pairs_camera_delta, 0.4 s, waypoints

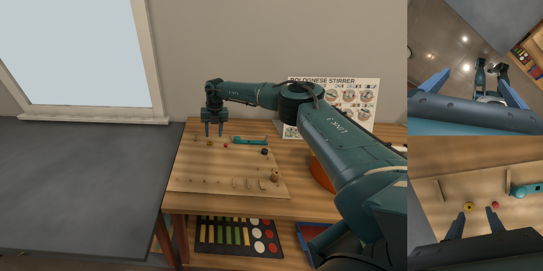R 45 -8 701, 1 81 59, 100 -2 1, 47. L -333 106 140, 0 81 59, 91 -24 33, 110. Base. Head -24 36. Camera 479, 0 -81 -59

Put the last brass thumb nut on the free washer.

R: position x=-15 y=+9 z=+7 rotation rx=+0.1 ry=-0.1 rz=+0.1 | L: position x=+0 y=+0 z=+0 | base forward=+0 left=+0 turn_left=+0.0 | head pan=-0.1 tilt=+0.0
